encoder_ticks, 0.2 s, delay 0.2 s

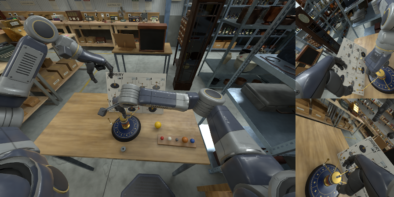R joints -2 81 -81 90 53 -74 50, 431 166 1032, 0 0 -100, 74 68 0, 57, tips 15 10 125, 24 82 125, 6 82 125, -10 40 60, -22 40 54. L joints 54 90 -52 83 97 -92 -19, 513 243 1202, 0 1 -100, -64 77 0, 58, tips 15 -10 125, 24 -83 125, 6 -84 126, -10 -40 66, -21 -39 60. Torso joints 622. Base. Camera 115 6 1484, 69 3 -73, 4 -100 0
2023,2968,1125,3068,2651,1206,2614,57,15,10,125,24,82,125,6,82,125,-10,40,60,-22,40,54,2661,3067,1452,2990,3155,996,1833,58,15,-10,125,24,-83,125,6,-84,126,-10,-40,66,-21,-39,60,622,0,0,2048

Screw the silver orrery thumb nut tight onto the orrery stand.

2064,2958,1126,3163,2721,1253,2476,58,15,9,125,24,83,125,6,83,125,-10,40,63,-21,40,58,2660,3068,1452,2987,3156,995,1832,59,15,-10,124,24,-83,125,6,-84,126,-10,-40,66,-21,-39,60,622,0,0,2048
